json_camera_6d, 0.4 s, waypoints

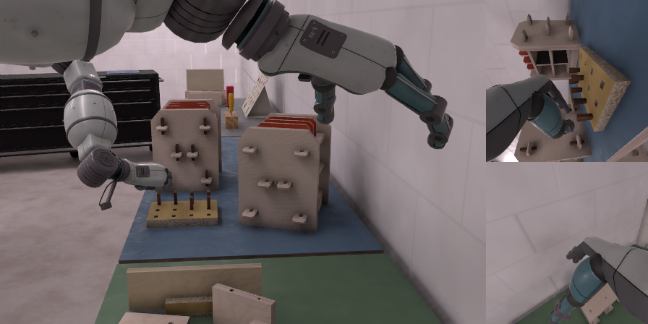R 160 -51 592, 45 54 71, 77 16 -61, 119, tips 21 -14 152, 34 129 154, 9 130 155. L -262 72 1536, 4 25 97, -98 17 -1, 7, tips 21 -38 153, 24 -77 155, 9 -55 93. Base. Camera 565, -1 -96 -26
{"right": {"position": [0.160, -0.051, 0.592], "rotation": [0.449, -0.823, 0.348, 0.772, 0.162, -0.614], "gripper": 0.119, "thumb": [0.021, -0.014, 0.152], "index": [0.034, 0.129, 0.154], "middle": [0.009, 0.130, 0.155]}, "left": {"position": [-0.262, 0.072, 1.536], "rotation": [0.171, 0.952, -0.256, -0.985, 0.175, -0.007], "gripper": 0.007, "thumb": [0.021, -0.038, 0.153], "index": [0.024, -0.077, 0.155], "middle": [0.009, -0.055, 0.093]}, "base": [0.000, 0.000, 0.000]}

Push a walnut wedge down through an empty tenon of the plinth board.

{"right": {"position": [0.160, -0.051, 0.592], "rotation": [0.450, -0.823, 0.348, 0.772, 0.162, -0.614], "gripper": 0.119, "thumb": [0.021, -0.014, 0.152], "index": [0.034, 0.130, 0.154], "middle": [0.009, 0.130, 0.155]}, "left": {"position": [-0.262, 0.104, 1.547], "rotation": [0.159, 0.953, -0.257, -0.986, 0.164, -0.002], "gripper": 0.007, "thumb": [0.021, -0.038, 0.153], "index": [0.024, -0.078, 0.155], "middle": [0.009, -0.055, 0.093]}, "base": [0.000, 0.000, 0.000]}
